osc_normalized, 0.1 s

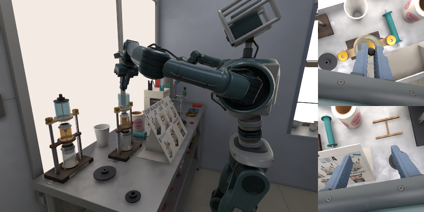R 421 -327 361, 57 0 -82, 1 -100 1, 68. L 598 96 373, 38 -21 -90, -49 -87 -1, 12. Base. Camera 113 872 508, 34 -91 -26, -94 -35 0

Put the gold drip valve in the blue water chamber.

[0.000, 0.000, 0.000, 0.000, 0.000, 0.000, -0.24, 0.000, 0.002, -0.019, 0.000, 0.000, 0.000, 0.86, 0.000, 0.000, 0.000]
